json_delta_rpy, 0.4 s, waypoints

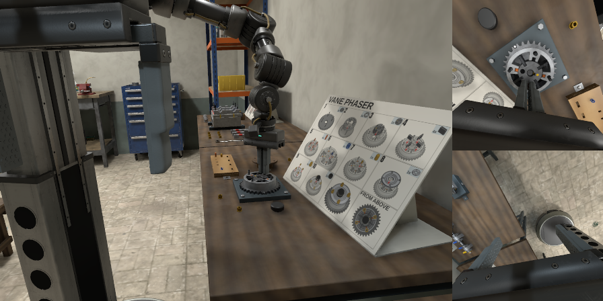R 349 -451 296, 0 0 -100, -100 -9 0, 110. L 444 181 62, 0 -1 -100, -88 47 -1, 4. Base. Camera 493 -627 352, -19 94 -27, 98 19 -3

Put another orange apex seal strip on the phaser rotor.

{"right": {"position": {"x": 0.3, "y": 0.2, "z": 0.0}}, "left": {"position": {"x": 0.2, "y": 0.4, "z": -2.4}, "rotation": {"roll": 0.1, "pitch": 0.1, "yaw": 0.0}, "grip": 0.13}, "base": {"forward": 0.1, "left": 0.0, "turn_left": 0.0}}
